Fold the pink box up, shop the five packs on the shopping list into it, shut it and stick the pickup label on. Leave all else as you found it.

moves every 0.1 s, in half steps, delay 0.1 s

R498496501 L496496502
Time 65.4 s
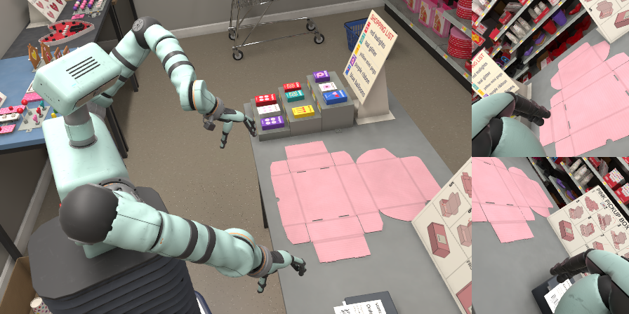C540 R493709388500600500589500545081t513490603i518589604m503590605e422615359 L472685490500600499411499454081t513510603i518411604m503411605e413619542

R496490500e505490506 L496490500e495486491
R496478500e507472512 L496478500e486462482
R496468500e511462512 L496468500e482450478
R496472500e512466510 L496472500e487456480
Re516478514 Le493474486
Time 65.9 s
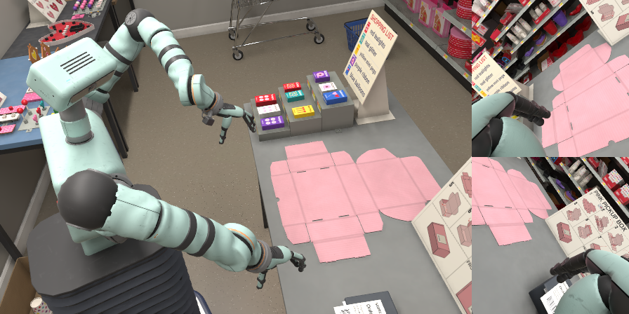C540 R492704388500600500589500545081t513490603i518589604m503590605e423609361 L471680490500600499411500454081t513510603i518411604m503411605e410612539

L499498503
R501498502 L502500504
hold
hold
hold
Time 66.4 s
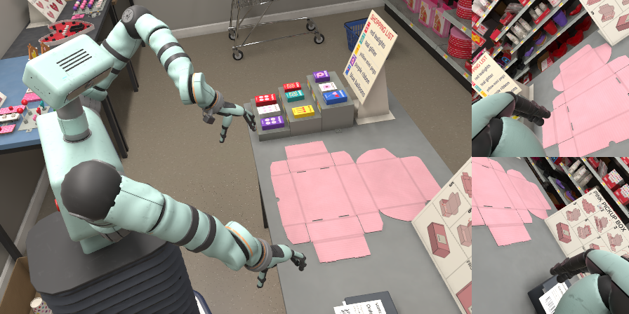C540 R493704388500600500589501545081t513490603i518589604m503590605e425606363 L472680490500600499411499454081t513510603i518411604m503411605e409609537

B503505492
B509513477
B515522460
B521530447
B525535439
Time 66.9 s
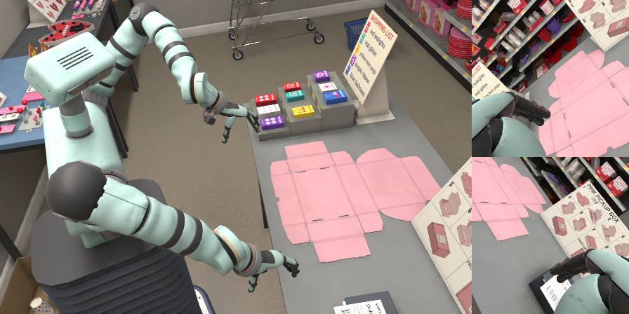C540 R488704385500600500592500539081t513490603i518589604m503590605e419606366 L474679488500600500408500460081t513510603i518411604m503411605e415609541

B526536435
B526535436
B523531443
B517525455
B511517471
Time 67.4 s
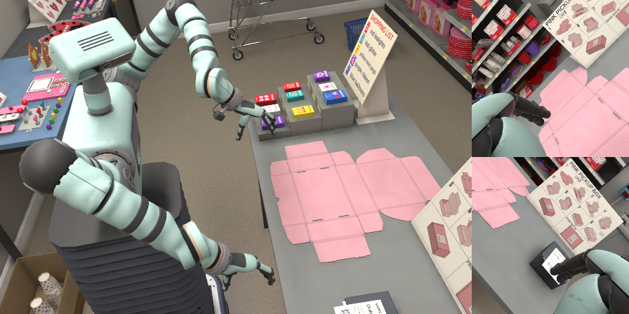C540 R473704384500600500599500515081t513490603i518589604m503590605e402607379 L486680487499600499401499485081t513510603i518411604m503411605e439609550

B505507488
hold
hold
hold
hold
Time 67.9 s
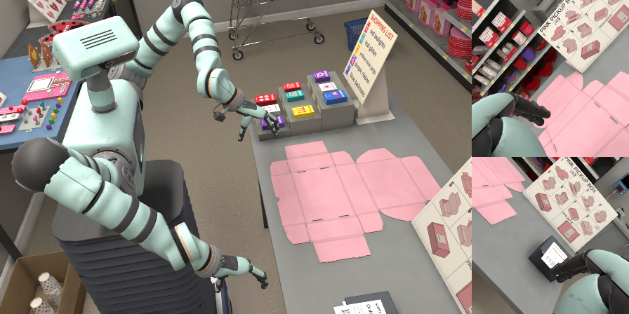C540 R470704382500600500599500512081t513490603i518589604m503590605e398606383 L486679485500600500401500488081t513510603i518411604m503411605e444609551

hold
hold
hold
hold
hold
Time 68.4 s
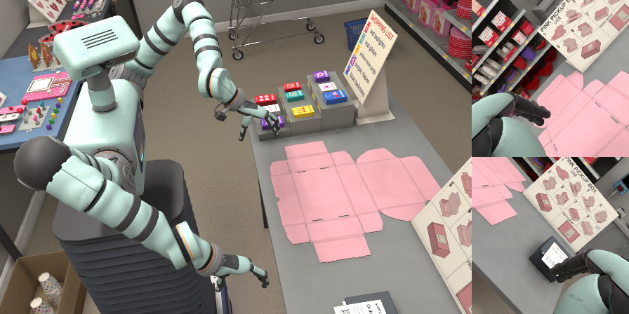C540 R471704383500600500599500512081t513490603i518589604m503590605e398606383 L487679486499600499401499488081t513510603i518411604m503411605e444609551

hold
L497500504500502500500
L493508504499504503500e513516507
L488516499499510507500e524532515
L485522497498514510500e530544523
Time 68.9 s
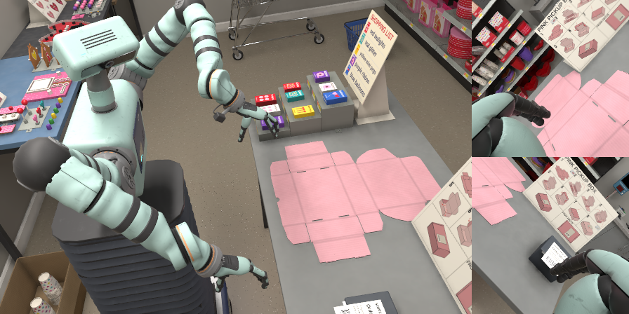C540 R471704383500600500599500512081t513490603i518589604m503590605e398606383 L486680486499600499401499489081t513510603i518411604m503411605e445610552

L481528499498518510500e536558529
L479532500497522511500e539574540
L480530504492524511500e539590545
L483528511489524510500e535604554
L491526518488522507500e527620560
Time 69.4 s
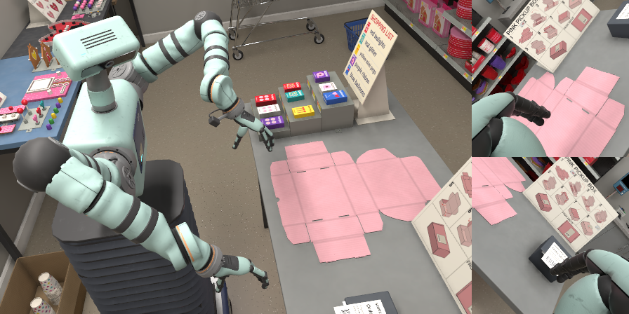C540 R471704383500600500599500512081t513490603i518589604m503590605e398606382 L481689485489599498401489508081t513510603i518411604m503411605e454628561

L501522531486516503500e515628562
L509520547486510499500e500636568
L517520563486506496500e482638568
L521526579487498493500e465640566
L524530598493490490500e449632563
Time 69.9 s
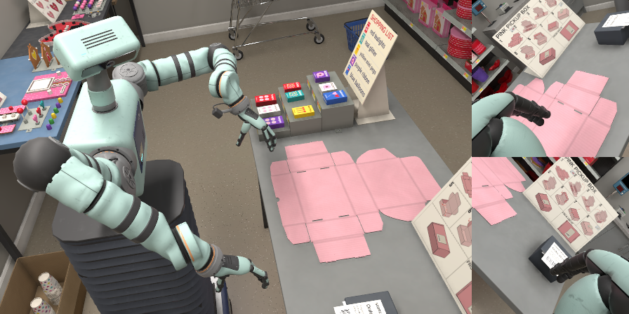C540 R471704383500600500599500512081t513490603i518589604m503590605e398606382 L484696497487598486403491523081t513510603i518411604m503410605e456662579

L523536612499486489500e436620559
L518540624504482491500e427608554
L510542630508478494500e419594547
L500542629512476493500e418578541
L490540623516476496500e420562533
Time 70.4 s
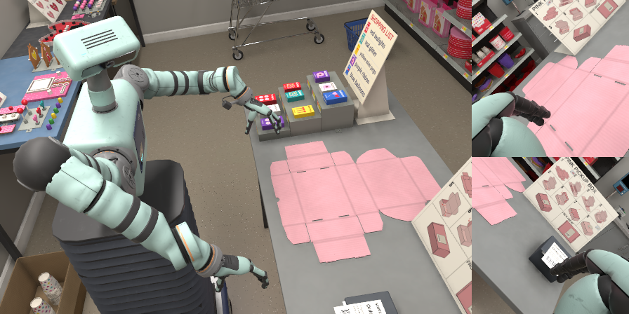C540 R471704383500600500599500512081t513490603i518589604m503590605e398607383 L489706529497599485400498507081t513510603i518411604m503410605e437694595

L483536613517478498500e428550527
L480528594515482499500e439536521
L481522576513486500500e451524514
L486514550512490501500e468514508
L492506527507494501500e486506503
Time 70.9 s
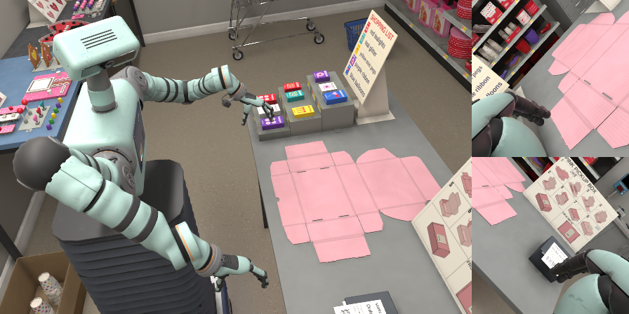C540 R471704383500600500599500512081t513490603i518589604m503590605e398606383 L484715556500600498400500490081t513510603i518411604m503410605e418707603

L496500509
hold
hold
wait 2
L496496502
L496494502
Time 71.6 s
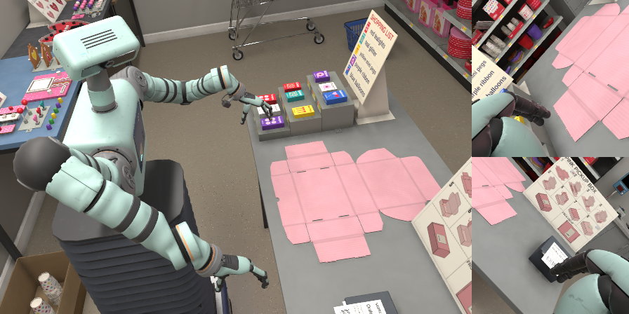C540 R471704383500600500599500512081t513490603i518589604m503590605e399606382 L484716558500600500401500488081t513510603i518411604m503410605e416707603

hold
hold
hold
R499498503
R507502505500500496500
R522506511500500491500
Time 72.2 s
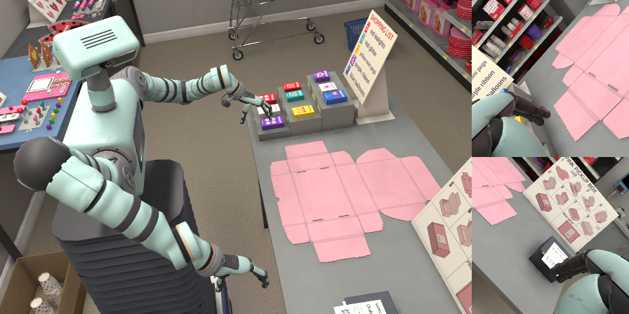C540 R471704383500600500599500512081t513490603i518589604m503590605e399606382 L484715558500600500401500488081t513510603i518411604m503410605e416707604

R537512519501500486500 L497498499
R550518526502500483500
R560520536502504478500e526564446
R566520544503506476500e528584438
R568520552504508478500e535598438
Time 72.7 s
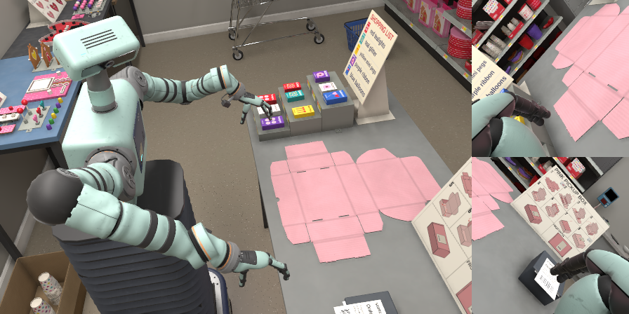C540 R485709391515599502598485510081t513490603i518589604m503590605e404617373 L484716558500600500401500488081t513510603i518411604m503410605e416707604

R566520560503512480500e545614444
R560520568503516485500
R551516575504516491500
R537516580504514498500e561642486
R524514584502512504500e564646505
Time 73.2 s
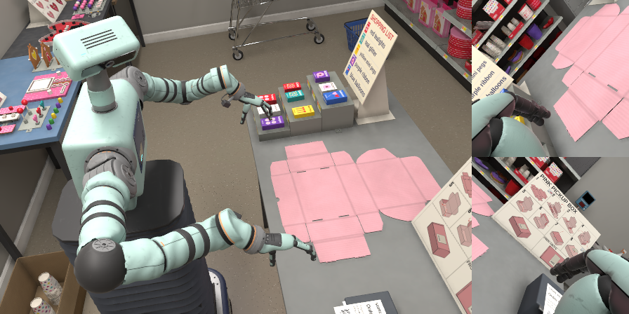C540 R502715408527596503596473497081t513490603i518589604m503590605e416648360 L484715558500600500401500488081t513510603i518411604m503410605e416707604

R511510585501508511500e560642520
R499506584499502516500e558634537
R491502582499496519500e554624551
R484496576499490519500e548610561
R480494569496486518500e543592564
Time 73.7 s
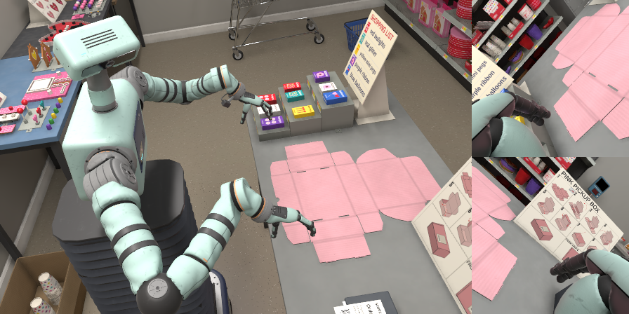C540 R503718429516599503599485493081t513490603i518589604m503590605e432684367 L484715558500600500401500488081t513510603i518411604m503410605e416707604

R480492560497484515500e535578565
R480490549496484514500e525566561
R484490538496486509500e521550552
R488490529497488506500e517534541
R491492516497492504500e510520527
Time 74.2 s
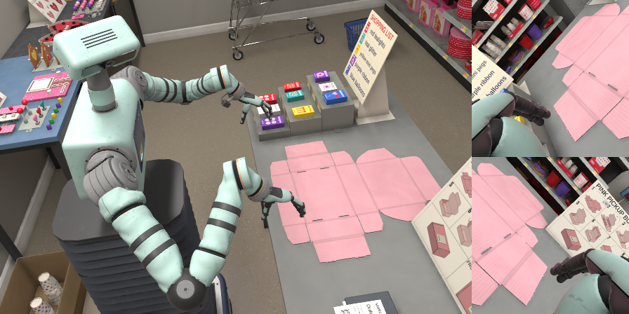C540 R497716445501600500600499509081t513490603i518589604m503590605e440704383 L484716558500600500401500488081t513510603i518411604m503410605e416707603

R495496507e504510512
hold
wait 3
R497496499
R497494499
hold
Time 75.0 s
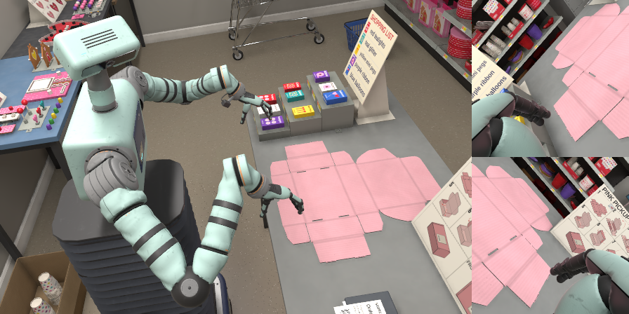C540 R497716446500600500599500511081t513490603i518589604m503590605e441707386 L484716558500600500401500488081t513510603i518411604m503410605e416707604

hold
R500498500 L500498500
R514506501501500502500 L516506501501500502500
R532516501 L535516502
R553526502500500504500 L555526505500500504500
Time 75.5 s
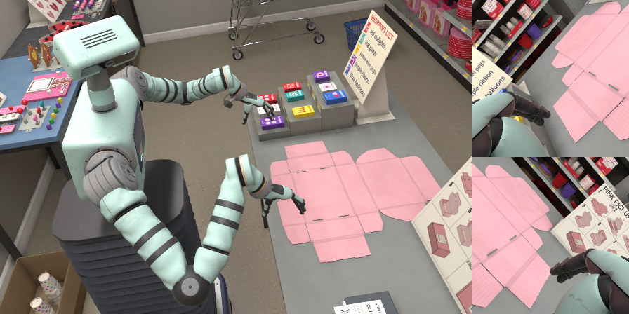C540 R499717446499600500599501511081t513490603i518589604m503590605e442707387 L486717558499600500401499488081t513510603i518411604m503410605e417707603

R567534503500500504500 L569534507498500505500
R576538503500500504500 L576538507500500504500
R580540501500500504500 L580540505500502504500
R581540503500500504500 L582540506500502504500
R581542503500500504500 L582540506499500503500
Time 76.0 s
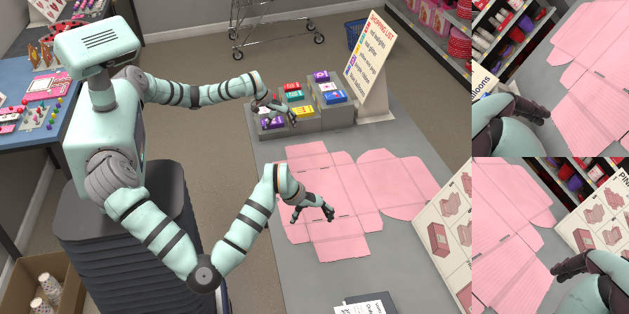C540 R519728447493600500599507511081t513490603i518589604m503590605e448708395 L507728560493600499401493489081t513510603i518411604m503410605e426708595

R582542502499500503500 L582540506499500503500
R582540502499500503500 L582542506500500504500
R575536501499500503500 L575538506499500503500
R564532502499500503500 L566532506499500503500
R548524502 L550524505
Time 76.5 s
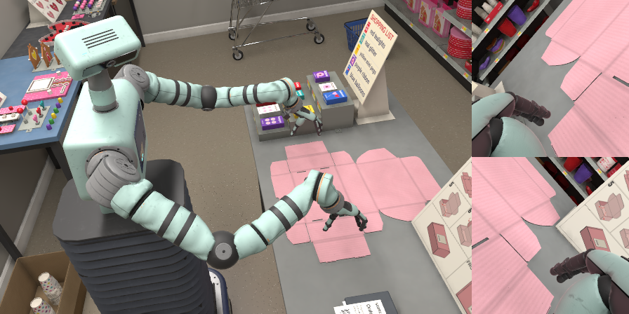C540 R541740448487599499598513511081t513490603i518589604m503590605e459704408 L529740562487599499401486490081t513510603i518411604m503410605e440704583

R535516502500500500500 L536514504
R518506500 L517506502501500497500
L503498501
L497496499
R497496499499502498500 L497496499500500500500
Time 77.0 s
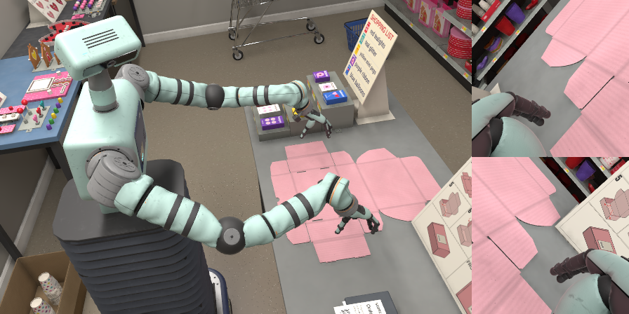C540 R548743448486599499598514512081t513490603i518589604m503590605e463700416 L536743562486599499402486490081t513510603i518411604m503410605e446699577

hold
hold
R500514500 L500514500
R501530502 L502532499
R503536501 L502538499
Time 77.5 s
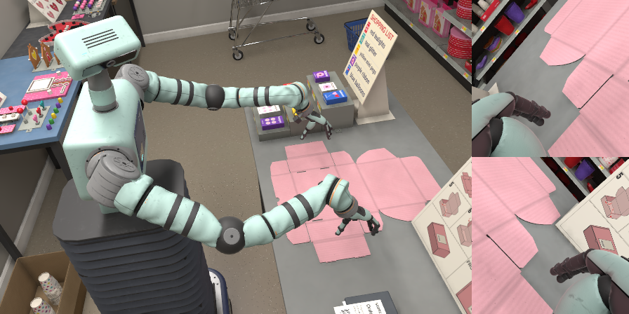C540 R548746448486599499598514511081t513490603i518589604m503590605e463700416 L536746562486599499402486490081t513510603i518411604m503410605e447699576

R502536499 L501536502
R500530500 L500528500
R498522501 L497522499
R496518500 L496518500
R496516500 L496516500
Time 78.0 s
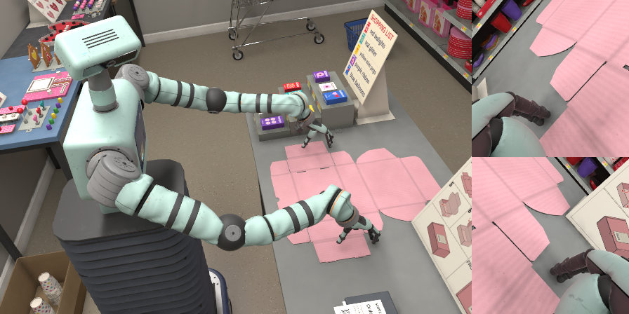C540 R549755448486599499598514511081t513490603i518589604m503590605e463701420 L537755562486599499402486490081t513510603i518411604m503411605e447700573

R496510500498500501500 L496514500
hold
hold
R486504499m500498501 L484506499
R470502495m500498502 L467504497m500500502
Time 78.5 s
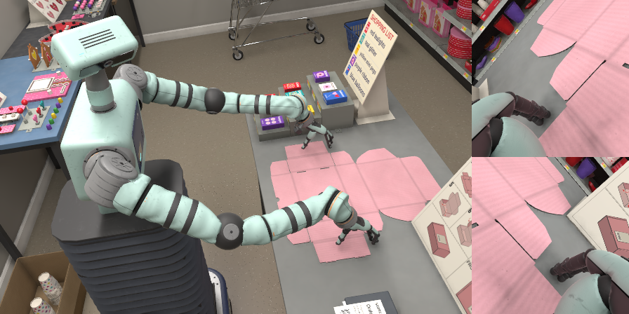C540 R549755448488599498599513511081t513490603i518589604m503592604e463702421 L537755562488599499401488490081t513510603i518411604m503409604e447701572

R466500495m501495502 L464502496
R466500495m500492503 L465502498m501508503
R464500496m500492502 L463502499m501510503
R461502495m500492502 L461504498m500510503
R459502495 L457504496m500510502
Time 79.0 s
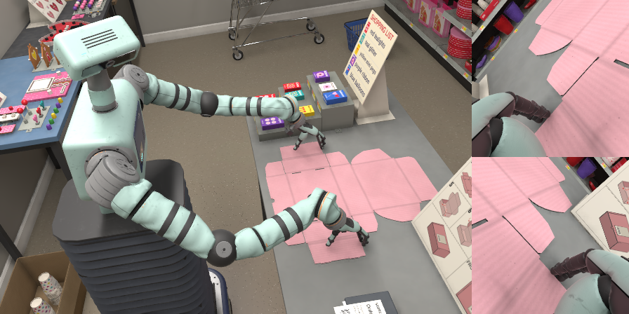C540 R541755447488599498599512511081t513490603i518590604m503591605e457708413 L529755561488599499401488490081t513510603i518410604m504406605e440707579

R456502494m500493501 L455504496m500510502
R452502494 L452504496m500510501
R451502492 L452504494
R451502492 L451504492m500508501
R450502490 L450504490
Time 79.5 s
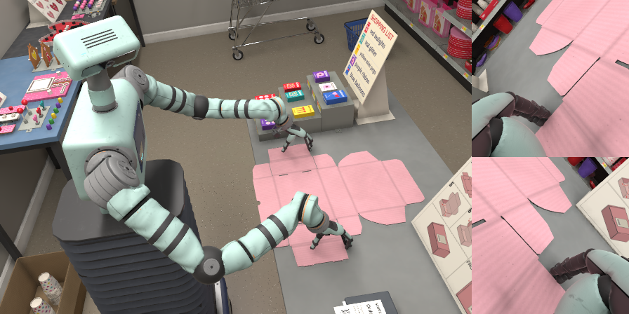C540 R529755446488599498599513511081t513490603i518589604m503588605e449713405 L517755560488599499401488490081t513510603i518411604m504412605e431713584

R451502489m500497501 L450504490m500505501
R451502489 L450504490
R451502489m500498501 L452504491m500503501
R454502490 L455504492
R460502492 L459504490m500502501
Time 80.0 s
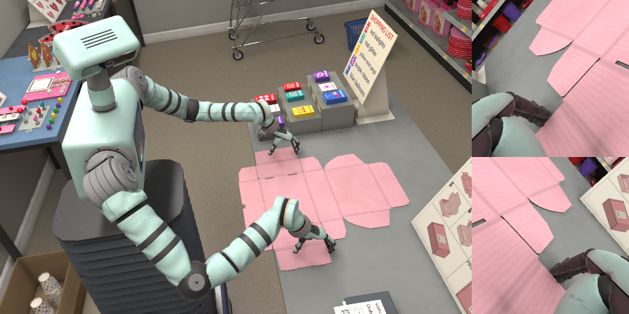C540 R518755443488599498599513511081t513489603i518589604m504589606e440717398 L506755557488599499401488490081t513511603i518411604m503413605e422718588

R464504492 L462504493
R467504493m500497500 L466504495
R469502493 L470504495m501504502
L482504496
R493502499m500496501
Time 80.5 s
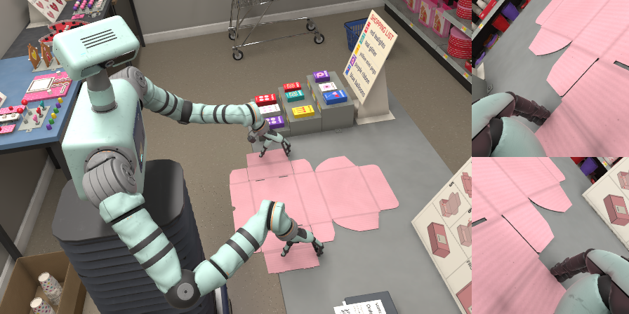C540 R508755441487599498599513511081t513489603i518589604m504590605e434719393 L497755555488599499401488490081t513511603i518411604m503409605e415720590

R497502499
hold
R497500499 L496502500499500503500m501507501
R503486501501498502500 L501486497499502503500
R507472501501496502500 L505468488498506501500
R509464500500490500500m500500501 L499466464498516496500m500500499
R505466497501484497500m500502500 L488474439499526494500m499496499
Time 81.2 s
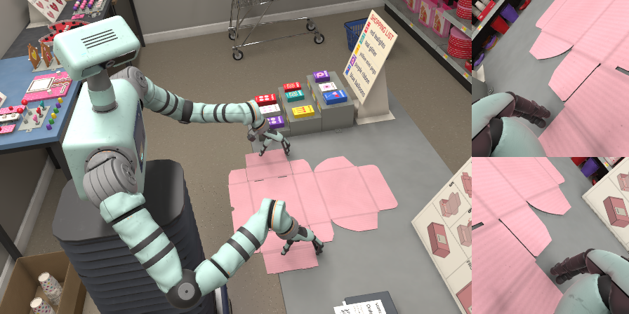C540 R509753441487599498598514512081t513489603i518589604m504587606e435718393 L497752554488599499401488492081t513511603i518411604m504415606e416720590

R502470495503480496500m500503499 L483482425499532494500m499495499
R503474492503476496500 L483484421498534492500
R503474494503474496500 L485488420498534492500
R503474492502474495500 L486490422498534492500
R503474492502474495500 L484496423496536493500
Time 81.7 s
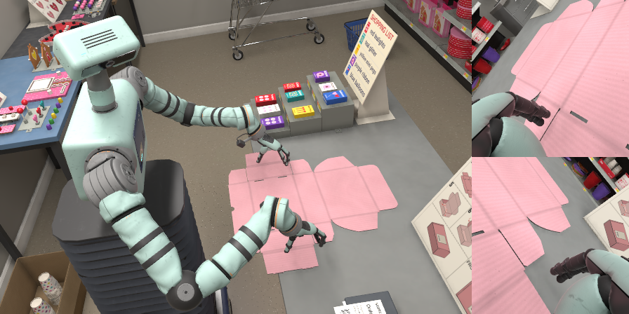C540 R511745440490599498594510532081t513489603i518589604m504590605e436713388 L494748534495600501402495521081t513511603i518411604m503411605e419721586

R501474493501474497500 L482504423497536495500
R501474493501474497500 L483506425498536496500
R501476493503474496500 L485506424496536497500
R503476494503474496500 L485508424496534497500
R503476494503474496500 L483508425495534496500
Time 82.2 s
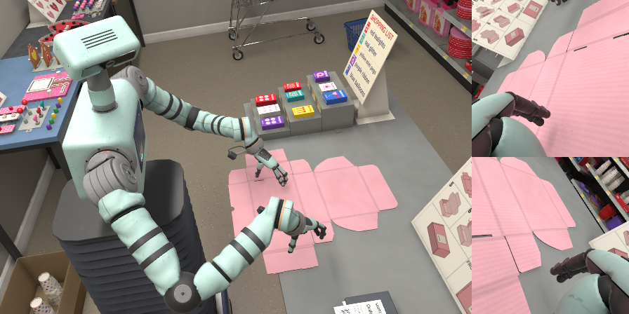C540 R512739438495600497584506555081t513489603i518589604m504590605e437709384 L491749513500600500415500552081t513511603i518411604m503410605e424722579

R503480494504474495500 L483506430495534496500
R504482495504474495500 L485508438496530497500
R504486495505474497500 L491518457497520499500
R505488497508474498500 L495528478499512498500
R505488497508474498500 L496528493
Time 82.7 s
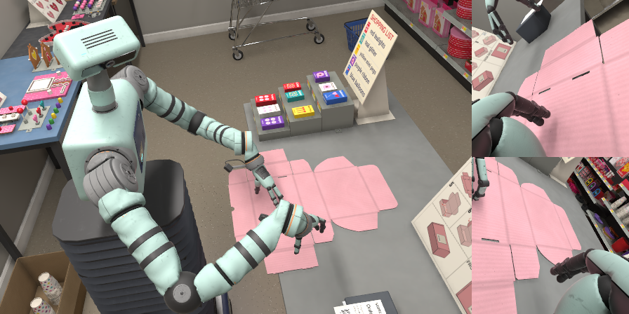C540 R514735436499600500567501574081t513489603i518589604m504590605e438706382 L488753495502600497433503574081t513511603i518411604m503410605e428722571

R505488497505474497500 L496524500499500498500
R505488497505474497500 L494512501500500487500
R508490498506474499500 L492510502503500471500
R510490497506474499500 L493508504502500465500m501500500
R508488498505474497500 L491508505502500465500t502497501
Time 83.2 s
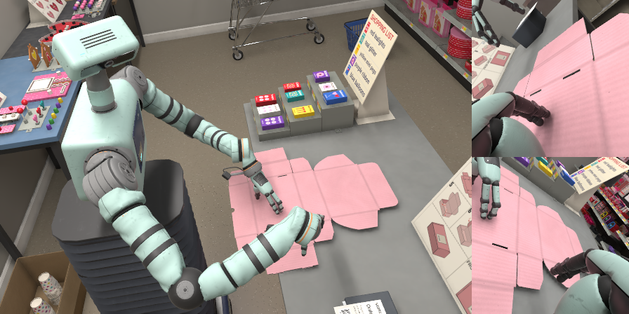C540 R516732435500600507546494588081t513489603i518589604m504590605e442704384 L487756493513599499435510575081t511512602i518411604m503410605e424725571

R508490498505474497500 L491508505503500462500
R508490498506474499500 L493508504503500462500
R508488498506476499500 L493510504501500463500t502496501
R507490496505476497500 L495510503501500463500m501501501
R507490496507474496500 L496508505501500463500t503496502
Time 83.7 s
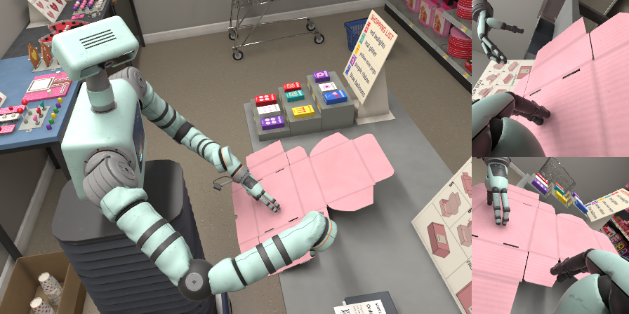C540 R518730434499599512525488596081t513489603i518589604m504590605e447701387 L486756493542591502440526576081t512512602i518411604m503410605e413731571

R510490497506474499500 L496508505503500462500t503495502
R510490497506474499500 L497510504503500462500t503495502m500502501
R508490498505474497500 L497510504501500463500t503495502
R508490498505476497500 L498508505502500461500t504494502
R508490498504478498500 L498508505502500461500t504494502
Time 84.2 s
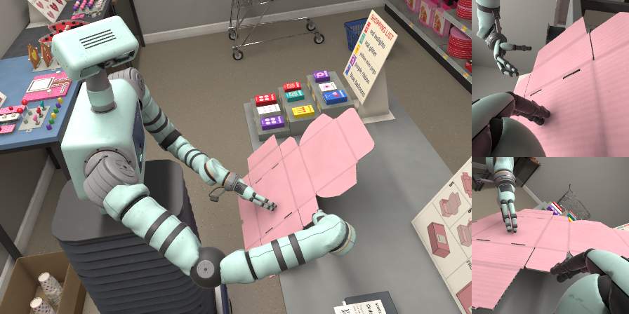C540 R520728433497598519498481598081t513489603i518589604m504590605e454697393 L485755493572570505453543577081t511512603i518411604m504410605e399736568

R508490498504478498500 L500508504503500462500e438516460
R506492499504482498500 L500506504502502465500t504493502e444512457
R504494500502490499500 L502506504500502479500m499502500
hold
Lm500503500
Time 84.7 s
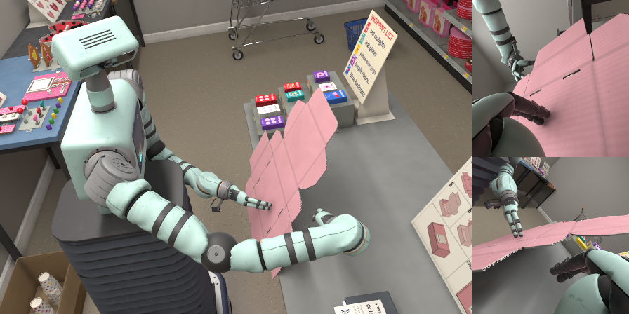C540 R522726432495597523480477595081t513489603i518589604m504590605e460692398 L483756493589546506468552579081t512511603i518411604m503409605e384740560

L509500504499500498500
Lm501504501
Lt505493502
Lt506493502m501505501
hold
R502498504 Lm502505501
R502500504 Lt506492502m502505501
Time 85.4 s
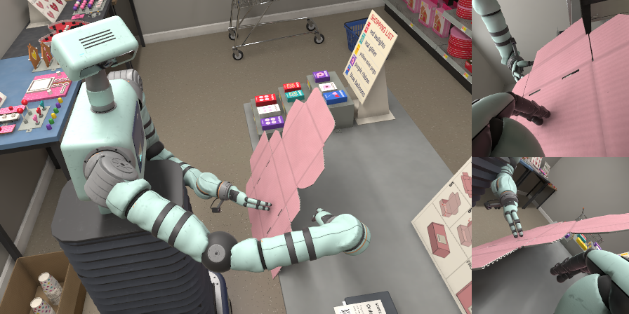C540 R522726432495597523480477595081t513489603i518589604m504590605e460692398 L483756493589545507468552579081t512511603i518411604m503409605e384740559

Lt507492502m502505501
Lm501505501
Lt507493501m501506501
Lt507494501
R503496501501498502500 L509500504498500492500t507495501e499500494
R504496500503492501500 L506504503500500479500t506496500m500506502e507500501
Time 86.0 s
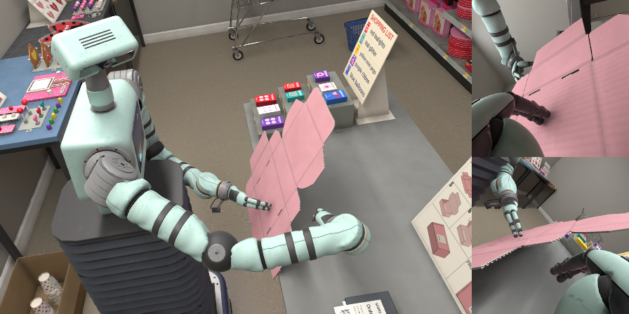C540 R522726432495597523480477595081t513489603i518589604m504590605e461692398 L483756493589545507468552579081t512510603i518411604m504410605e384740559

R502496512502492499500 L505504502500502475500
R497498549 L507500501498502483500t506497500
R493498576500498500500
R490496584 Lt507496501m499503501
R488496585 Lt505496501m499502501
